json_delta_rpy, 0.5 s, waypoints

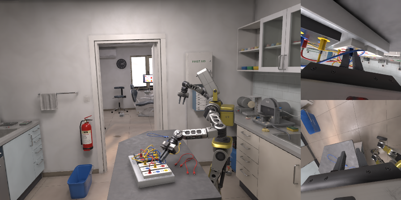R 416 -225 288, 25 0 -97, -88 -42 -22, 32. L 280 753 85, 35 74 -57, -91 42 0, 11. Base. Camera -215 1985 679, 41 -90 -15, -91 -40 -4

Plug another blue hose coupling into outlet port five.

{"right": {"position": {"x": 2.3, "y": 3.5, "z": 0.4}, "rotation": {"roll": -0.2, "pitch": 0.1, "yaw": 0.0}}, "left": {"position": {"x": -0.1, "y": -0.8, "z": -8.8}, "rotation": {"roll": -1.2, "pitch": 0.5, "yaw": -0.6}, "grip": 0.00}}
